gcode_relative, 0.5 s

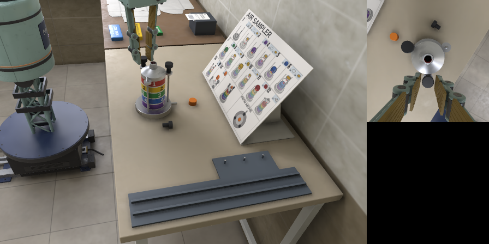R 524 -545 188, 0 0 -100, -92 -38 0, 32. Base. Camera 430 -1359 632, 22 72 -66, 97 -23 7

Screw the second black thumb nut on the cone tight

G91 G1 X0.0 Y0.0 Z0.0 A0.0 B0.0 C5.7 S21.2
